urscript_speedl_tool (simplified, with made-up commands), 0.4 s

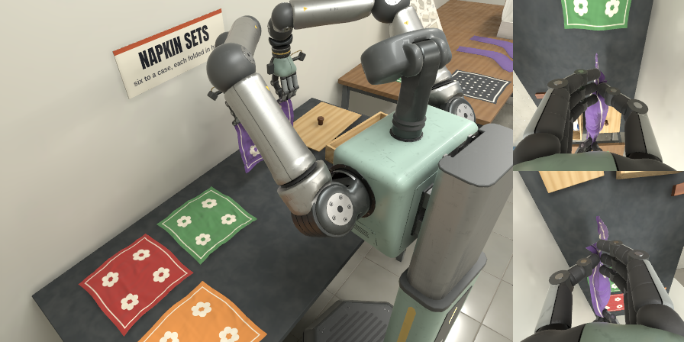R 38 616 1127, 0 100 0, 63 0 -78, 0, tips 0 -8 144, 23 7 146, 0 10 146, -23 7 146. L -111 616 1009, 0 100 1, -63 -1 77, 0, tips 0 8 144, 23 -7 146, 0 -9 146, -23 -6 145. Base. Camera 934, -6 64 77, 100 9 0

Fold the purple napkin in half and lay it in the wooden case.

right: speedl(in_tool([0.002, 0.018, -0.017, 0.00, 0.00, 0.00]), a=5)
right: rq_move(255)
right: set_thumb([0.000, 0.000, 0.000])
right: set_index([0.000, 0.000, 0.000])
right: set_middle([0.000, 0.000, 0.000])
right: set_ring([0.000, 0.000, 0.000])
left: speedl(in_tool([0.000, -0.016, -0.019, 0.00, 0.00, 0.00]), a=5)
left: rq_move(255)
left: set_thumb([0.000, 0.000, 0.000])
left: set_index([0.000, 0.000, 0.000])
left: set_middle([0.000, 0.000, 0.000])
left: set_ring([0.000, 0.000, 0.000])
set_base([0.000, 0.000, 0.000])
